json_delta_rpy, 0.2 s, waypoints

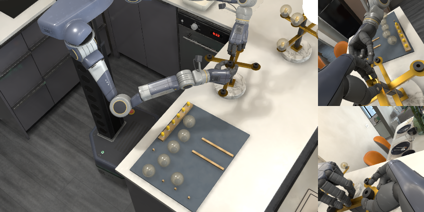R 646 96 255, 8 97 -25, 100 -8 0, 19, tips 15 22 124, 15 69 125, 6 44 75, -10 41 66, -22 40 59. L 624 171 263, 0 -1 -100, -15 99 -1, 12, tips 25 -36 123, 24 -63 125, 5 -63 124, -10 -43 56, -22 -42 51. Base. Camera 1045 -1074 1614, -34 49 -80, 87 49 -8

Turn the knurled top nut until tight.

{"right": {"position": {"x": -0.1, "y": 0.0, "z": 0.1}, "rotation": {"roll": -0.1, "pitch": -0.2, "yaw": -0.1}, "grip": 0.04, "thumb": {"thumb_x": 1.0, "thumb_y": 7.5, "thumb_z": -1.0}, "index": {"index_x": -0.3, "index_y": -0.4, "index_z": 0.0}, "middle": {"middle_x": 0.0, "middle_y": 0.0, "middle_z": -0.2}, "ring": {"ring_x": 0.0, "ring_y": 0.2, "ring_z": 0.0}, "little": {"little_x": 0.2, "little_y": 0.0, "little_z": 0.0}}, "left": {"position": {"x": -1.6, "y": -1.2, "z": 0.0}, "rotation": {"roll": 0.0, "pitch": 0.1, "yaw": -3.8}, "grip": 0.01, "thumb": {"thumb_x": -15.1, "thumb_y": -27.8, "thumb_z": -13.9}, "index": {"index_x": -2.6, "index_y": 15.5, "index_z": -5.9}, "middle": {"middle_x": 1.1, "middle_y": 11.6, "middle_z": -5.7}, "ring": {"ring_x": -0.3, "ring_y": -0.3, "ring_z": -0.3}, "little": {"little_x": 0.4, "little_y": 0.0, "little_z": 0.0}}, "base": {"forward": -0.1, "left": 0.0, "turn_left": 0.0}}
